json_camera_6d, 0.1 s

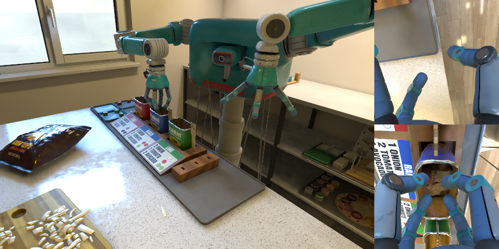R -110 -70 914, -1 91 42, 99 8 -15, 29, tips 0 -21 123, 17 0 121, 0 21 123, -17 0 121. L 191 -39 658, -5 90 44, 33 -40 86, 40, tips 0 26 123, 95 0 110, 0 -26 123, -96 0 109. Base. Camera 449, 2 -91 -42
{"right": {"position": [-0.110, -0.070, 0.914], "rotation": [0.170, -0.409, 0.897, 0.985, 0.081, -0.150], "gripper": 0.029, "thumb": [0.000, -0.021, 0.123], "index": [0.017, 0.000, 0.121], "middle": [0.000, 0.021, 0.123], "ring": [-0.017, 0.000, 0.121]}, "left": {"position": [0.191, -0.039, 0.658], "rotation": [-0.942, -0.190, 0.275, 0.330, -0.395, 0.857], "gripper": 0.040, "thumb": [0.000, 0.026, 0.123], "index": [0.095, 0.000, 0.110], "middle": [0.000, -0.026, 0.123], "ring": [-0.096, 0.000, 0.109]}, "base": [0.000, 0.000, 0.000]}

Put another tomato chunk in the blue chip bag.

{"right": {"position": [-0.110, -0.070, 0.914], "rotation": [0.170, -0.409, 0.897, 0.985, 0.081, -0.150], "gripper": 0.031, "thumb": [0.000, -0.022, 0.123], "index": [0.021, 0.000, 0.122], "middle": [0.000, 0.023, 0.123], "ring": [-0.021, 0.000, 0.122]}, "left": {"position": [0.191, -0.039, 0.658], "rotation": [-0.942, -0.190, 0.275, 0.330, -0.396, 0.857], "gripper": 0.040, "thumb": [0.000, 0.027, 0.123], "index": [0.097, 0.000, 0.108], "middle": [0.000, -0.027, 0.123], "ring": [-0.096, 0.000, 0.109]}, "base": [0.000, 0.000, 0.000]}
